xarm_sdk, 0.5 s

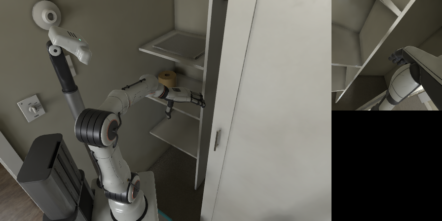R 392 396 1042, 24 4 -97, 95 21 24, 136, tips 22 -27 168, 30 160 170, 6 161 171, -18 161 166, -40 158 139. Camera 206 -502 1798, 7 77 -64, 99 -13 -4
arm.set_servo_cartesian([392.1, 396.5, 1042.4, 166.0, 0.7, 102.0])
arm.set_gripper_position(850)
arm.move_thumb(21.9, -26.9, 168.3)
arm.move_index(29.8, 159.6, 170.3)
arm.move_middle(5.5, 160.8, 171.0)
arm.move_ring(-17.9, 160.8, 166.0)
arm.move_little(-40.0, 157.7, 138.5)

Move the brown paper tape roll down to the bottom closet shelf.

arm.set_servo_cartesian([337.8, 534.3, 1023.4, 157.8, -10.1, 121.4])
arm.move_thumb(22.0, -27.1, 168.2)
arm.move_index(29.8, 159.3, 169.9)
arm.move_middle(5.6, 160.9, 171.0)
arm.move_ring(-17.9, 160.5, 166.2)
arm.move_little(-39.4, 157.3, 138.8)
